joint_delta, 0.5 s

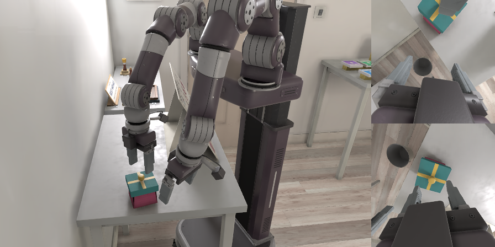R joints -42 65 15 53 0 47 16, 453 173 128, 0 1 -100, 44 -90 -1, 61. L joints 30 23 61 77 43 26 -133, 391 305 117, 14 -26 -95, -89 -46 0, 94. Torso joints 825. Base. Camera 636 896 663, -37 -80 -47, -91 41 1

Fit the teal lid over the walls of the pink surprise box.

R510322585681501414489533 L500501499499499500501500
